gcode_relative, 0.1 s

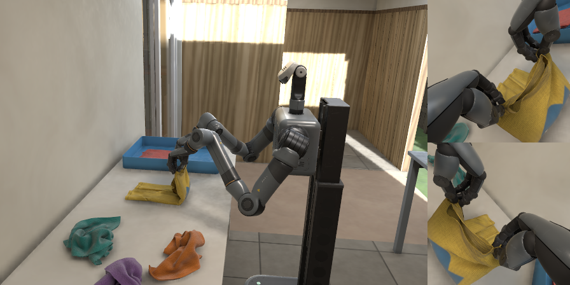R 563 -80 972, 11 4 -99, 94 33 12, 0, tips 16 45 120, 24 57 124, 6 58 124, -13 53 121. L 563 65 969, 11 -4 -99, -92 36 -12, 0, tips 18 -46 120, 25 -59 125, 6 -56 124, -13 -52 121. Base. Camera 281 1627 1605, 7 -95 -30, -100 -9 3

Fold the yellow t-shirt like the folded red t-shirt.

T1 G91 G1 X9.1 Y-0.9 Z-0.9 A0.0 B-0.2 C0.0 S0.0
T2 G91 G1 X8.6 Y-0.2 Z-1.4 A0.0 B-0.2 C0.0 S0.0
